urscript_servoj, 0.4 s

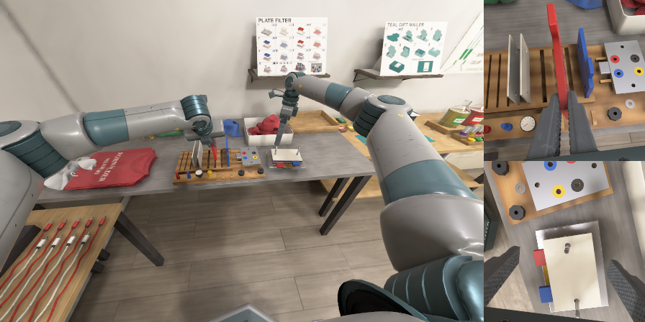R joints 94 44 -92 59 -81 91 -37, 738 -427 167, -1 12 -99, 79 -61 -8, 120. L joints 94 12 -90 96 -120 77 -102, 712 -86 215, 56 -18 -81, -20 -98 8, 10. Torso joints 677. Base. Head -18 41. Camera 136 -29 611, 72 -24 -66, -31 -95 0
servoj([1.6384, 0.7631, -1.6037, 1.0252, -1.4184, 1.5823, -0.6484]) # right
rq_move(16) # right
servoj([1.6420, 0.2026, -1.5724, 1.6685, -2.0891, 1.3359, -1.7772]) # left
rq_move(236) # left
set_torso([0.677])
set_base([0.000, 0.000, 0.0000])
set_head([-0.3192, 0.7120])

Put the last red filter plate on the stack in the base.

servoj([1.6672, 0.6144, -1.5140, 0.8563, -1.2292, 1.5986, 0.0018]) # right
servoj([1.4368, 0.2350, -1.3905, 1.6929, -2.2674, 1.0520, -1.5084]) # left
rq_move(254) # left
set_torso([0.679])
set_base([0.000, 0.000, 0.0003])
